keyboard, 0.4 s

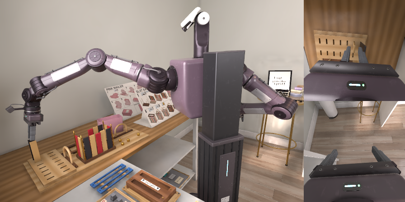R 608 547 1293, 40 73 55, 81 0 -59, 110. L -615 378 796, -16 97 -16, -72 0 69, 24. Base. Camera 542, -2 27 96, 100 6 0

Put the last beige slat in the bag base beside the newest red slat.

L> d1 f14 w2
